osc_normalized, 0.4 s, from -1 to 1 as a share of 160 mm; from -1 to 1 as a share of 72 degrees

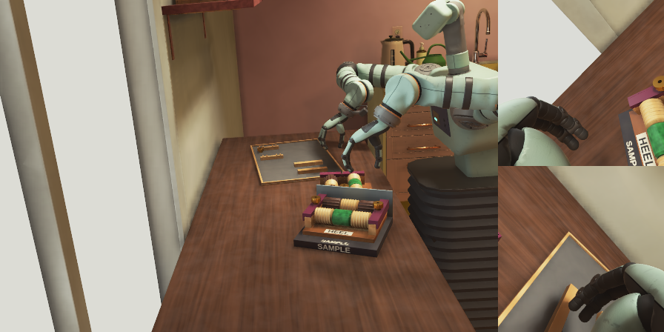R 444 -80 104, 0 1 -100, 100 1 0, 33, tips 13 16 105, 20 62 105, 5 62 105. L 423 467 212, 0 0 -100, -100 -9 0, 52, tips 13 -7 105, 18 -72 105, 3 -71 105. Base. Camera 605 1674 625, 7 -95 -31, -100 -5 -8

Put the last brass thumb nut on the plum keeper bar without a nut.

[-0.001, -0.006, 0.000, 0.002, 0.000, 0.000, 0.17, 0.000, 0.000, 0.000, 0.000, 0.000, 0.000, 0.000, 0.000, 0.000, -0.002, -0.007, 0.004, 0.002, 0.000, 0.000, -0.29, 0.000, 0.000, 0.000, 0.000, 0.000, 0.000, 0.000, 0.000, 0.000, -0.001, -0.350, 0.003]
